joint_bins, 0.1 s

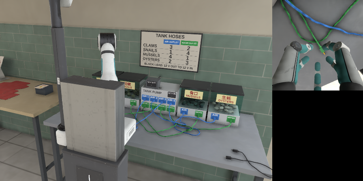R joints -30 28 109 0 43 -146, 499 254 81, 0 0 -100, -100 7 0, 52, tips 0 -34 147, 33 -10 147, 20 28 147, -20 27 146, -32 -11 146. Torso joints 619. Base. Camera -838 -469 751, 88 32 -34, 35 -94 2

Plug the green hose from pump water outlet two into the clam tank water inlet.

129 130 129 128 125 118 84 128 128 128 128 128 128 128 128 128 128 128 128 128 128 128 128 128 128 128
